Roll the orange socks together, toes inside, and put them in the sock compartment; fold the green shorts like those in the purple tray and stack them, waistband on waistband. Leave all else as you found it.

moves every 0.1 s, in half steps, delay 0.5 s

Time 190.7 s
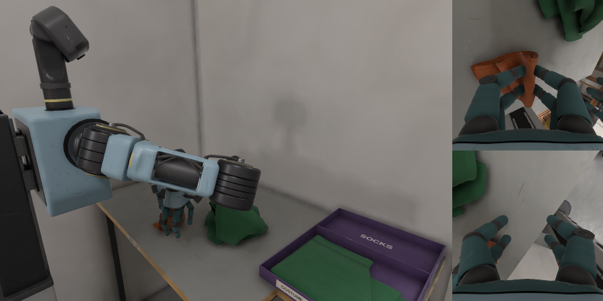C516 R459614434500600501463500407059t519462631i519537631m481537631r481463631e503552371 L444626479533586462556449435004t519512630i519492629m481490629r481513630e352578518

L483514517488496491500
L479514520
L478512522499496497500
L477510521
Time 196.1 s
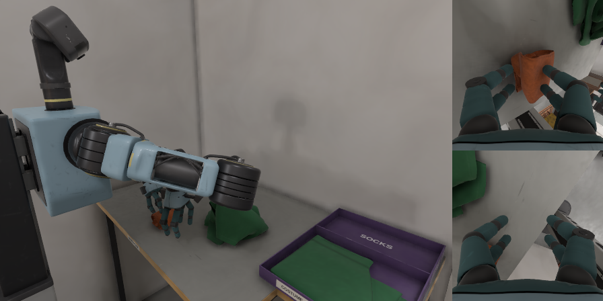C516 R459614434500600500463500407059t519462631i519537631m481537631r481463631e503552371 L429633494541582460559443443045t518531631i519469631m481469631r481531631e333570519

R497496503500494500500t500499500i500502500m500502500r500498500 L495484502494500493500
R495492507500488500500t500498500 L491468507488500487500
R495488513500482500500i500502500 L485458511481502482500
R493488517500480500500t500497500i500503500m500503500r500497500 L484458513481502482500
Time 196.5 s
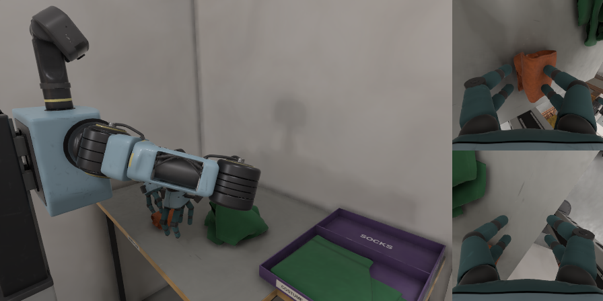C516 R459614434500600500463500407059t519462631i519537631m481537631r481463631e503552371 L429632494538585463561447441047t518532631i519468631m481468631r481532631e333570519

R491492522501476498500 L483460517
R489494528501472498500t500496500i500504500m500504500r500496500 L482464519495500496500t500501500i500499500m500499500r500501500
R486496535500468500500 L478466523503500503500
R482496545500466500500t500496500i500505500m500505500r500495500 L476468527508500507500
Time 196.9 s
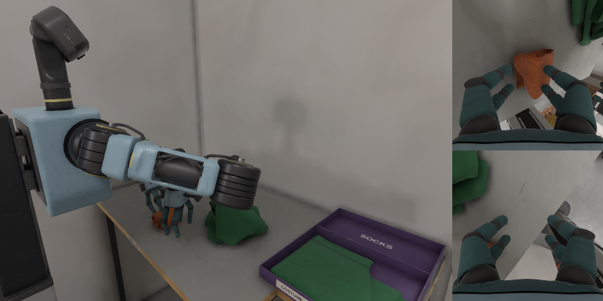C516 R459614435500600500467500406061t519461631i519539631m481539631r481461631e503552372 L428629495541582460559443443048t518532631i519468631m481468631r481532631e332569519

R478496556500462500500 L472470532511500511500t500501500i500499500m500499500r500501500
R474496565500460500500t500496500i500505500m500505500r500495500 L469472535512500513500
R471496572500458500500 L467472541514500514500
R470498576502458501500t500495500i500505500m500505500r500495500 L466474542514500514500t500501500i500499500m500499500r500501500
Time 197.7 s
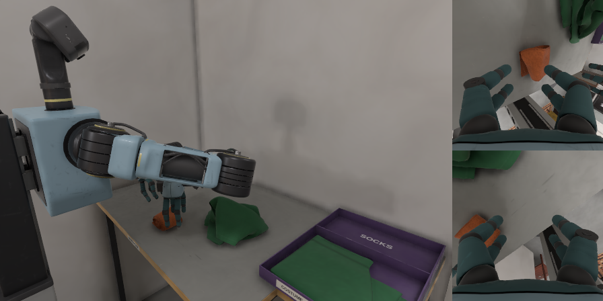C516 R454612448500600499502499400076t519454631i519546631m481546631r481454631e502553387 L421618504541582460558442443050t518533631i519467631m481467631r481533631e324558521

R469510567502460501500t500497500 L476482540514500514500t500501500
R468514563502462501500t500496500i500504500m500504500r500496500 L478482539514500514500t500501500i500499500m500499500
R469518561502464501500 L479484537513500512500t500501500
R471520557502466501500t500496500i500504500m500504500r500496500 L481486536513500512500
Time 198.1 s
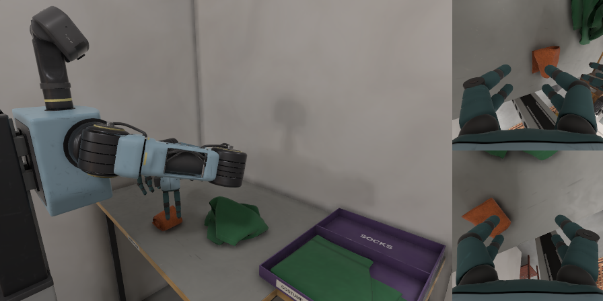C516 R449612461500600499527499404086t519448631i519551631m481551631r481449631e499554402 L415615511534588466563452439052t518534631i519466631m481466631r481534631e322553521

R472520553502468501500 L482488534511500511500
R474520550502468501500t500497500i500503500m500504500r500497500 L485488533511500511500t500501500i500499500m500499500r500501500
R474520548503470499500i500502500m500502500r500498500 L486490531509500510500
R476520544503472499500 L487492527510500508500i500499500m500499500
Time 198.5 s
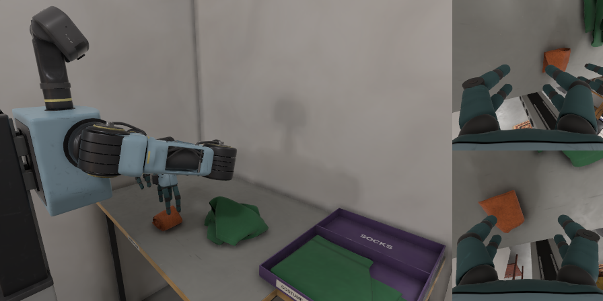C516 R443613472500600499548499412095t519444631i519556631m481556631r481444631e493554413 L411612518527592473566462435053t518535631i519465631m481465631r481535631e321551522

R484514530 L491494518r500501500
R491506516502490501500
hold
L501498498
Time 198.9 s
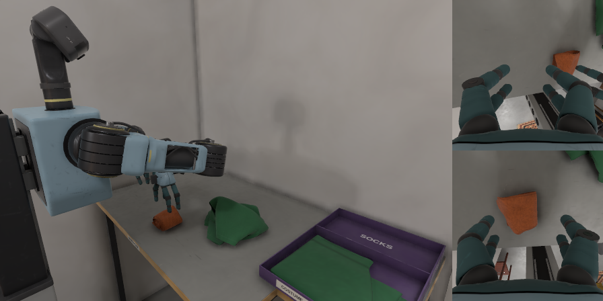C516 R439617482500600499564499423103t519440631i519559631m481560631r481441631e487555421 L408610524522595479568470433055t518536631i519465631m481465631r481535631e321550522

hold
hold
R500510496t500498500i500502500m500502500r500498500
R501522492t500496500i500504500m500504500r500496500
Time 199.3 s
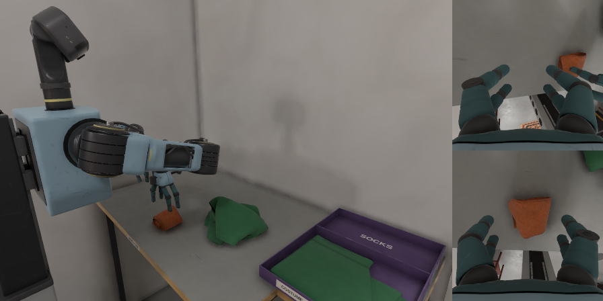C516 R436619487500600500571500430104t519440631i519560631m481560631r481440631e482555426 L406609528519596482569474432055t518536631i519464631m481464631r481536631e321549522

R502534490500498500500
R502540490t500497500i500503500m500503500r500497500
R501546492i500502500m500502500r500498500
R500550496
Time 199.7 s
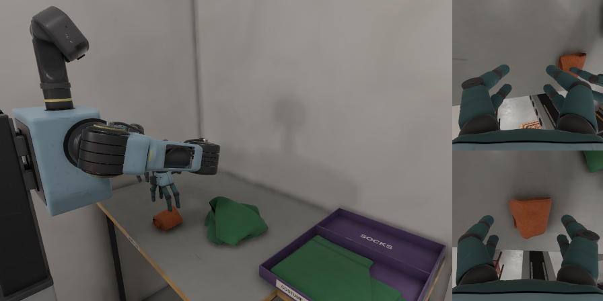C516 R436619487500600500571500430105t519439631i519560631m481560631r481440631e482555426 L407609528519596482569474432055t518536631i519464631m481464631r481536631e322549522

R499552497
R499550497
R500546496
R501540496
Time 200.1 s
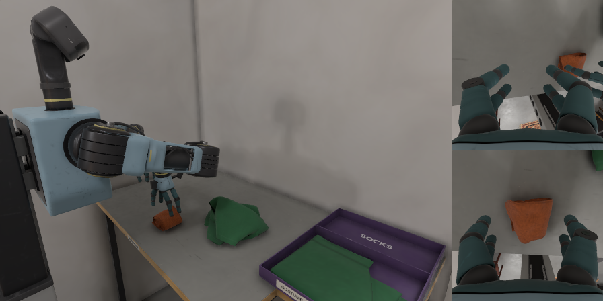C516 R436625486500600500572500431112t519435631i519565631m481565631r481435631e482557426 L407609528519596482569474432055t518536631i519464631m481464631r481536631e322549522

R501528496
hold
hold
hold
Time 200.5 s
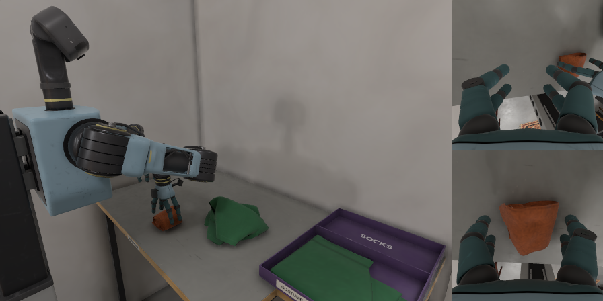C516 R436633486500600500572500431112t519434631i519566631m481566631r481434631e480561425 L407609528519596482569474432055t518536631i519464631m481464631r481536631e322549522

hold
R499500497
R501502498
R501506498
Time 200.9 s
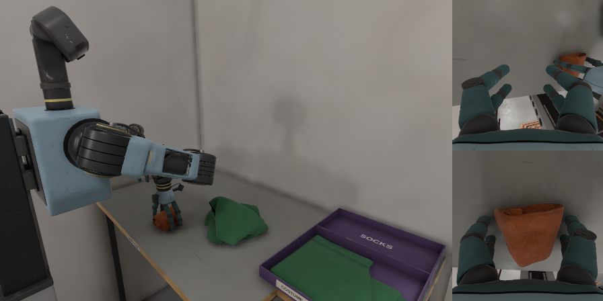C516 R436638486500600500572500431112t519434631i519566631m481566631r481434631e479563425 L407609528519596482569474432055t518536631i519464631m481464631r481536631e322549522

R501508498
R499508497
R499508497
R499508497
R499508497
R499506497
hold
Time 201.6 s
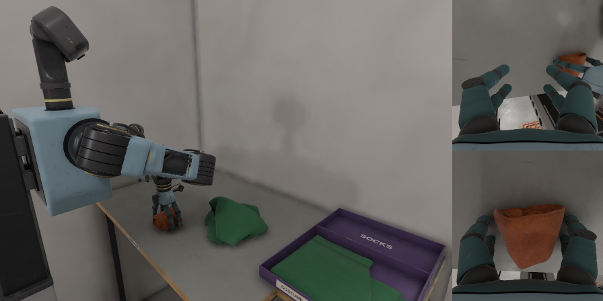C516 R436639486500600500572500431112t519434631i519566631m481566631r481434631e479563425 L407609528519596482569474432055t518536631i519464631m481464631r481536631e322549522

R501498498
hold
Ri500499500
Rt499500500
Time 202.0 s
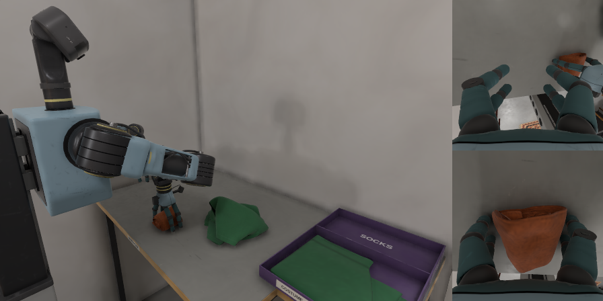C516 R436640486500600500572500431112t519434631i519566631m481566631r481434631e478564425 L407609528519596482569474432055t518536631i519464631m481464631r481536631e322549522

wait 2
R500498496t500502501i500496501m500496501r500504501
Rt500506502i500490503m500490503r500509503
R499496497t500510503i500485504m500485504r500515504
Rt500509503i500486504m500486504r500514504
R501498498500498500500t500507501i500489502m500489502r500511502
Rr500508501
Rm500494501
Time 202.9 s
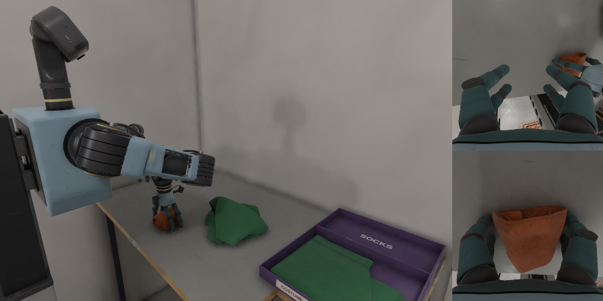C516 R436640486500600500572500431112t518435631i519565631m481565631r481435631e478564425 L407609528519596482569474432055t518536631i519464631m481464631r481536631e322549522

Rt500502500i500495500m500495500r500505500
R499502497t500503500i500495500m500495500r500505500
Rr500505500
Rt500502500i500496500m500495500r500505500
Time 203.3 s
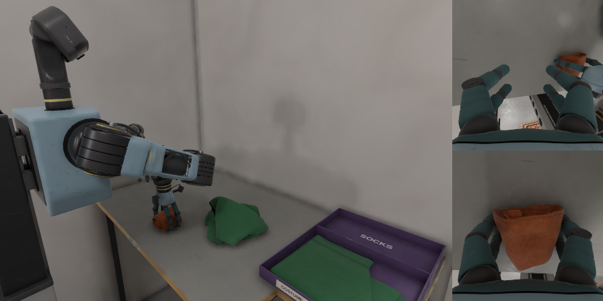C516 R436639486500600500572500431092t518444634i519553635m481553635r481447635e478564425 L407609528519596482569474432055t518536631i519464631m481464631r481536631e322549522

Rt500502499i500496499
R499500497t500502499i500496499m500496499r500505499
Rt500503499i500496499m500495499r500505499
Rt500504499i500495499m500494499r500506499
R501498496t500505499i500495499m500494499r500506499
Rt500506500i500494499m500493499r500507499
R501496498t500507499i500492498m500492498r500508498
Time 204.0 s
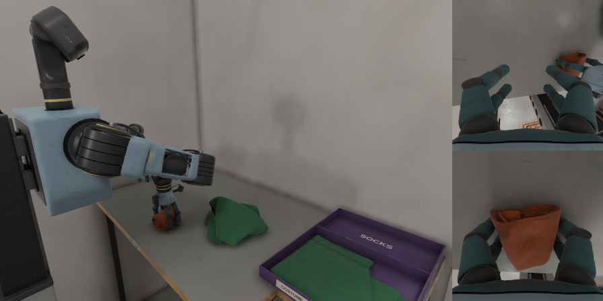C516 R436639486500600500573500431080t518450634i519546634m481546635r481453634e478563425 L407609528519596482569474432055t518536631i519464631m481464631r481536631e322549522

Rt500509499i500491498m500491498r500509498
R499496497t500511498i500489497m500489497r500511497
Rt500510499i500490498m500490498r500510498
Rt500507499
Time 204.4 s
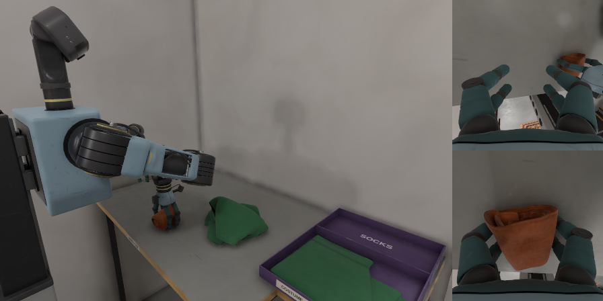C516 R436639486500600500573500431070t518454632i519540633m481541633r481459633e478564425 L407609528519596482569474432055t518536631i519464631m481464631r481536631e322549522

R501496498t500502500i500499500m500499500r500501500
Rt500496500i500507501m500506501r500494501
R501496498t500493501i500511501m500510501r500490501
hold
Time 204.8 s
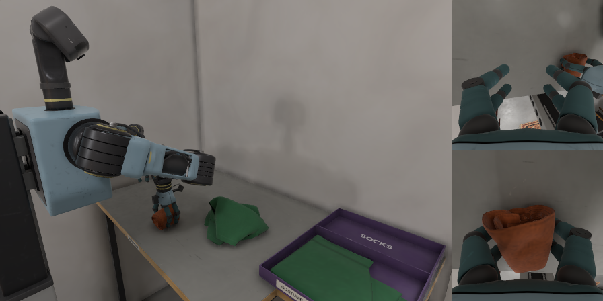C516 R436639486500600500573500431051t518464631i519531631m481532631r481468631e478563425 L407609528519596482569474432055t518536631i519464631m481464631r481536631e322549522

hold
hold
hold
Rm500501500r500499500
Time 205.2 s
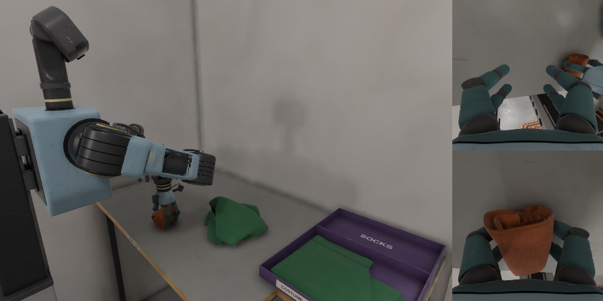C516 R436638486500600500573500431042t518469631i519528630m481528631r481472630e479563425 L407609528519596482569474432055t518536631i519464631m481464631r481536631e322549522

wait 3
Rt500502500i500498500m500498500r500502500
Rt500503500i500494500m500494500r500506500
Rt500507499i500489499m500489499r500511499
Rt500509498i500486498m500486498r500514498
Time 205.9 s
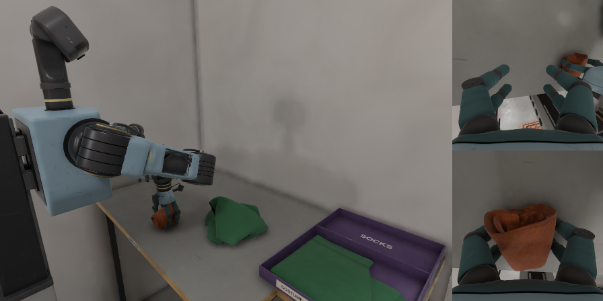C516 R436638486500600500573500431057t518463631i519537631m481537631r481463631e479563425 L407609528519596482569474432055t518536631i519464631m481464631r481536631e322549522

Rt500508498
Rt500506499i500494499m500494499r500506499
Rt500504500i500497500r500503500
Rt500501501i500500501m500500501r500500501
Rt500497501i500504501m500503501r500497501
Rt500495501i500507501m500506501r500494501
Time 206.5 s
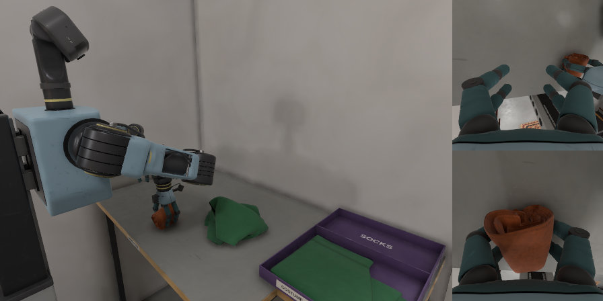C516 R436638486500600500573500431038t518471630i519526630m481526630r481474630e479563425 L407609528519596482569474432055t518536631i519464631m481464631r481536631e322549522

Ri500507501m500506501r500494501
hold
Rt500501500i500500501m500499500r500501500
R499500497t500504500i500494499m500494499r500506499
Rt500507499i500488498m500488498r500512498
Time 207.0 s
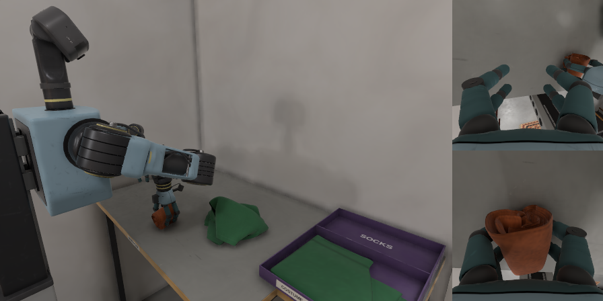C516 R436638486500600500573500431033t518474630i519524630m481524631r481476630e479563425 L407609528519596482569474432055t518536631i519464631m481464631r481536631e322549522

Rt500509498i500486496m500486496r500514496
Rt500508498i500488497m500488497r500512497
Rt500505499i500494499m500493499r500506499
Rt500502500m500497500
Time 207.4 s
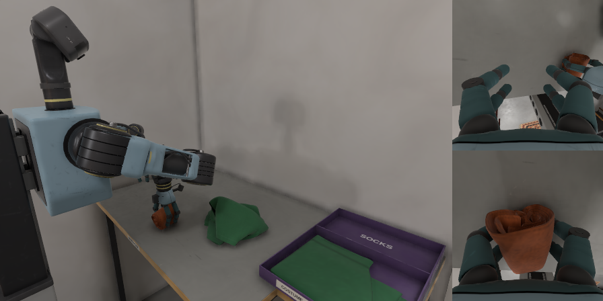C516 R436638486500600500573500431042t518471631i519529631m481529631r481471631e479563425 L407609528519596482569474432055t518536631i519464631m481464631r481536631e322549522

Rt500500501i500501501m500499501r500501501
Ri500501501m500500501r500500501
Ri500501501m500500501
Ri500501501
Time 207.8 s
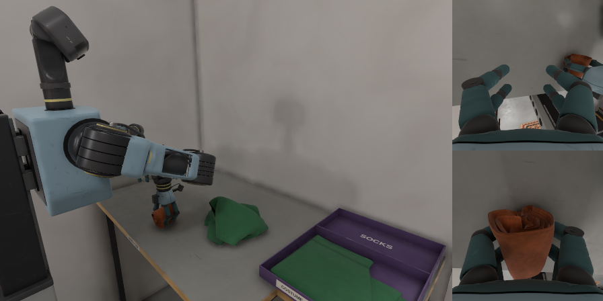C516 R436638486500600500573500431020t518480629i519517628m481517629r481483629e479563425 L407609528519596482569474432055t518536631i519464631m481464631r481536631e322549522

hold
Rm500499500r500501500
Rm500499500r500500501
Rm500500499
R501492496t500500501m500500499
R501472496m500499500r500501499
R502450494i500500501m500499500
R502436494
R503432493i500499500m500499500r500501500
R506434491501500498500
R509434488501502498500
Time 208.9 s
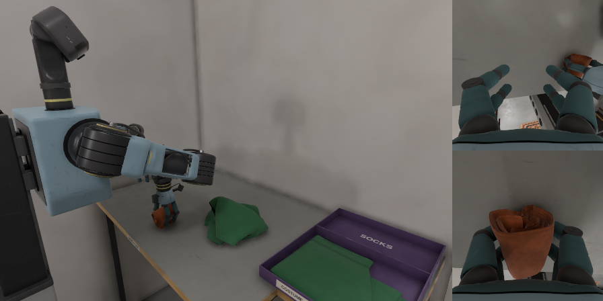C516 R436638486500600500573500431024t518479631i519519631m481519630r481481632e479563425 L407609528519596482569474432055t518536631i519464631m481464631r481536631e322549522

R516434483503502499500t500501500
R523434475503502497500
R533432466503502497500
R544434455503502497500
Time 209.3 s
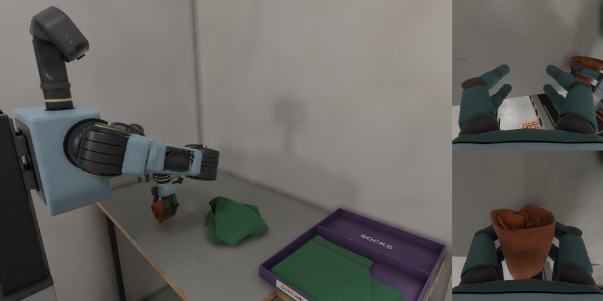C516 R437628485500600500573500431024t518479631i519520631m481519631r481481631e481559425 L407609528519596482569474432055t518536631i519464631m481464631r481536631e322549522

R553434448503504497500r500501500
R560438440501504496500
R566444436502504494500
R569452435502502494500
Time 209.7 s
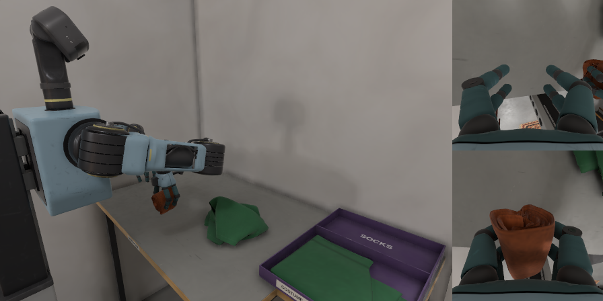C516 R439617483501600502572501430023t518480631i519519631m481519631r481481631e486554423 L407609528519596482569474432055t518536631i519464631m481464631r481536631e322549522

R568462437504502495500
R569468439504502495500
R571474440504504495500
R573476441502504494500
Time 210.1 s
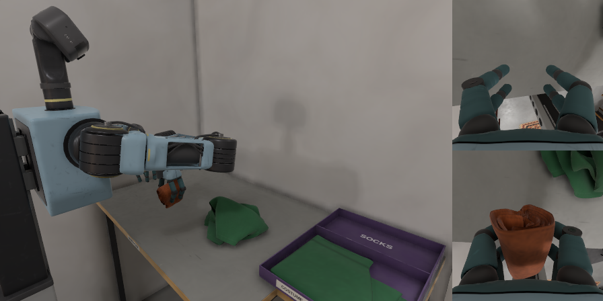C516 R448607475503600504571501429023t518480631i519519631m481519631r481481631e494549414 L407609528519596482569474432055t518536631i519464631m481464631r481536631e322549522

R572476443502504494500
R574478445503502493500
R573482447505502493500
R573484447504502495500
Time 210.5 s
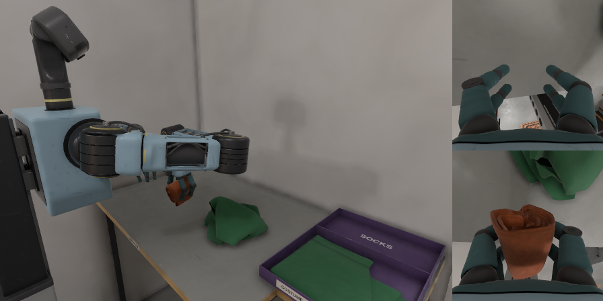C516 R460600465506600507570501428023t518480631i519519631m481519631r481481631e501545401 L407609528519596482569474432055t518536631i519464631m481464631r481536631e321549522

R570486448504502495500
R569488450502502494500
R568490454502502494500
R566492458502502494500
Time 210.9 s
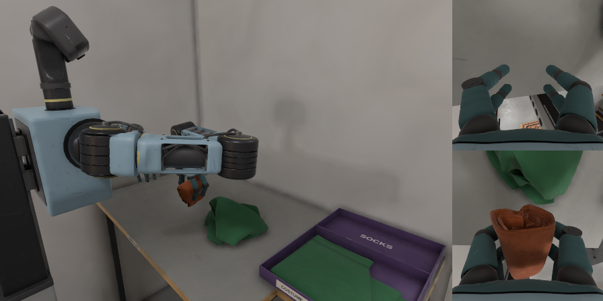C516 R472597456509599509568500427023t518480631i519519631m481519631r481481631e504542386 L407609528519596482569474432055t518536631i519464631m481464631r481536631e321549522

R564494459504504495500
R561494460
R561496460503502497500
R553496465501502496500
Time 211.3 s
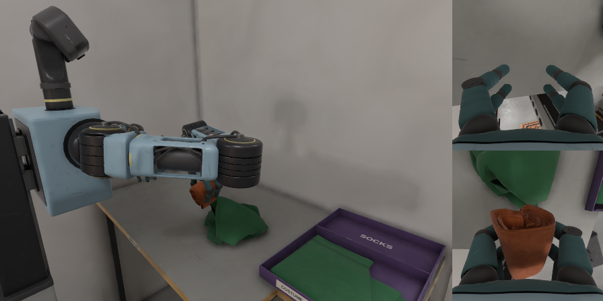C516 R484594449512599512568501426023t518480631i519519631m481519631r481481631e505540372 L407609528519596482569474432055t518536631i519464631m481464631r481536631e321549522

R536498475
hold
hold
hold
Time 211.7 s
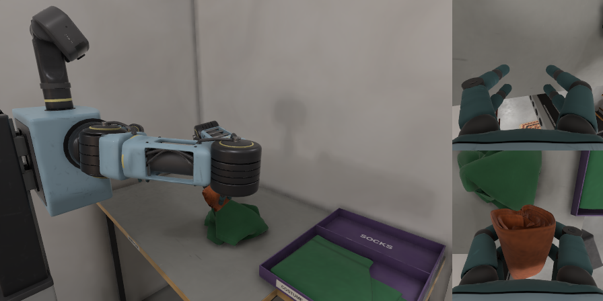C516 R495593442514598513566501425023t518480631i519519631m481519631r481481631e503539361 L407609528519596482569474432055t518536631i519464631m481464631r481536631e322549522

hold
hold
hold
R498500499
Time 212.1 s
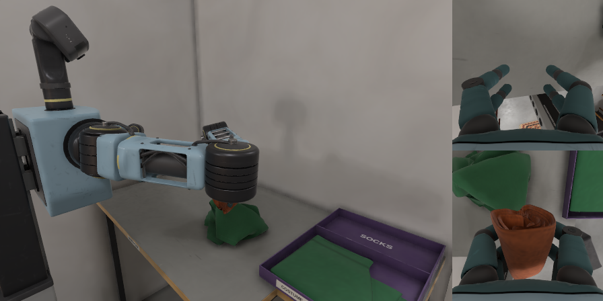C516 R501593439516598514566500425023t518480631i519519631m481519631r481481631e501539355 L407609528519597482569474432055t518536631i519464631m481464631r481536631e322549522

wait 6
B501499500
B503499500
B505498500
B506498500
B506497500
B507496500
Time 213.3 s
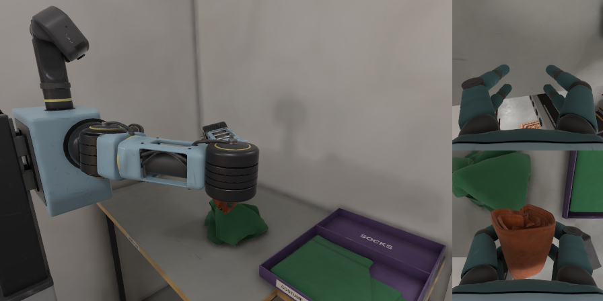C516 R501593439516598514566500425023t518480631i519519631m481519631r481481631e501539355 L407609528519597482569474432055t518536631i519464631m481464631r481536631e322549522

B508496500
B509496500
B510496500
B510495500
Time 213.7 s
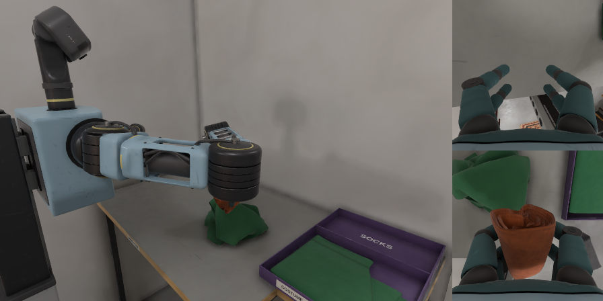C516 R502593440516598514566500425023t518480631i519519631m481519631r481481631e503539356 L408609528519597482569474432055t518536631i519464631m481464631r481536631e323549523

B510495500
B510495500
R497498497 B509496500
B508496500
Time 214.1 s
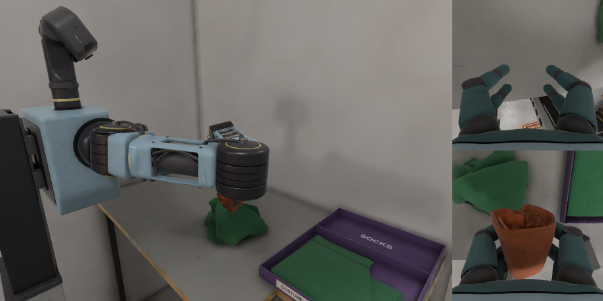C516 R506593440516598514566500425023t518480631i519519631m481519631r481481631e506539357 L412609529519597482569474432055t518536631i519464631m481464631r481536631e327549524

B508497500
B507497500
B506497500
B504498500
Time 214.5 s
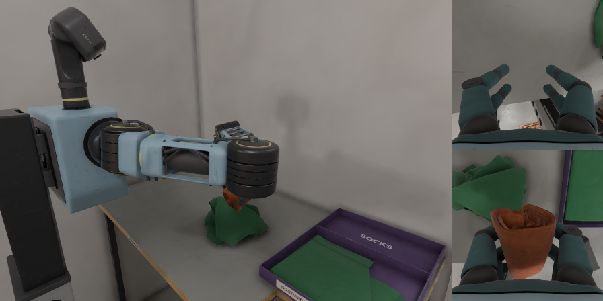C516 R510593442516598514566500425023t518480631i519519631m481519631r481481631e511539358 L416609531519597482569474432055t518536631i519464631m481464631r481536631e331549526

B503499500
hold
B501499500
B502499500
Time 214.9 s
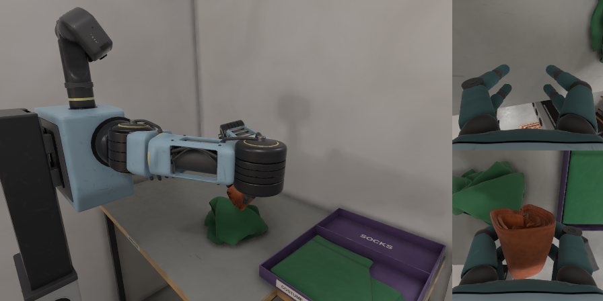C516 R513593443516598514566500425023t518480631i519519631m481519631r481481631e514539360 L420609532519597482569474432055t518536631i519464631m481464631r481536631e334549527

B503499500
B504498500
B505497500
B507497500
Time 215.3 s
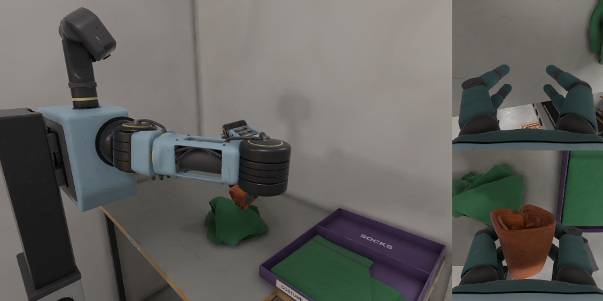C516 R515593444516598514566500425023t518480631i519519631m481519631r481481631e515539360 L421609533519597482569474432055t518536631i519464631m481464631r481536631e336549527

B508497500
B508496500
B509496500
B509496500
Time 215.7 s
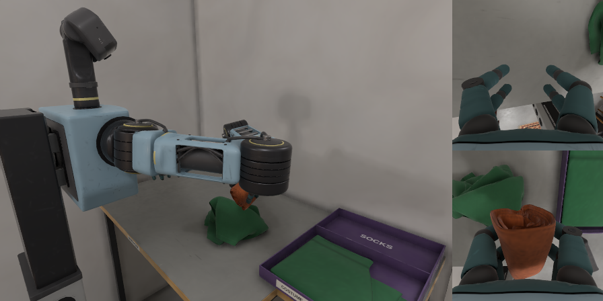C516 R516593444516598514566500425023t518480631i519519631m481519631r481481631e516539361 L422609533519597482569474432055t518536631i519464631m481464631r481536631e337549528

B510496500
B510495500
B510495500
B509496500
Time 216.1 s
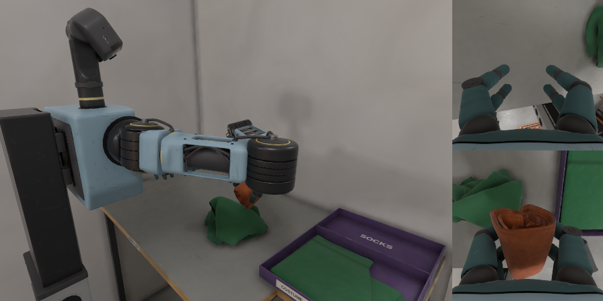C516 R519593445516598514566500425023t518480631i519519631m481519631r481481631e520539362 L425609534519597482569474432055t518536631i519464631m481464631r481536631e340549529

B508496500
B507497500
B506497500
B505498500
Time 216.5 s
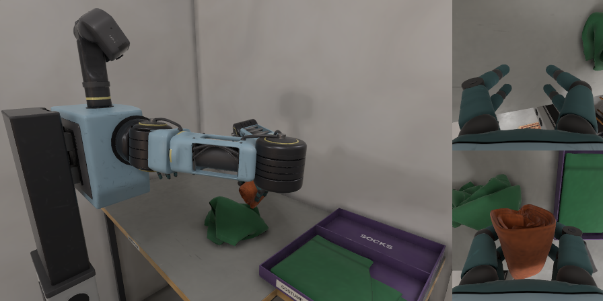C516 R523593447516598514566500425023t518480631i519519631m481519631r481481631e524539363 L429609536519597482569474432055t518536631i519464631m481464631r481536631e344549530

B504498500
hold
B501499500
B501499500
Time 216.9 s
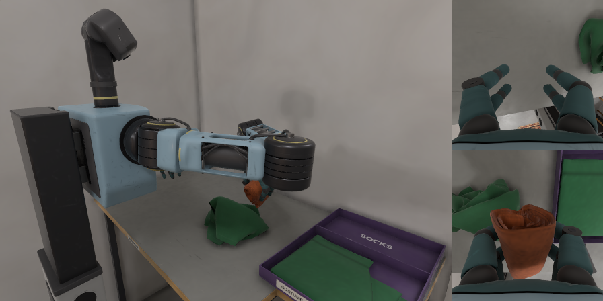C516 R527593448516598514566500425023t518480631i519519631m481519631r481481631e527539364 L433609537519597482569474432055t518536631i519464631m481464631r481536631e348549531

B502499500
B504499500
B505498500
B506497500
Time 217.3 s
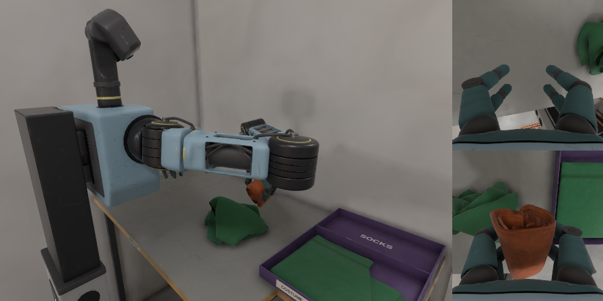C516 R529593449516598514566500425023t518480631i519519631m481519631r481481631e529539365 L435609537519597482569474432055t518536631i519464631m481464631r481536631e350549532

B507497500
B508496500
B509496500
B510496500
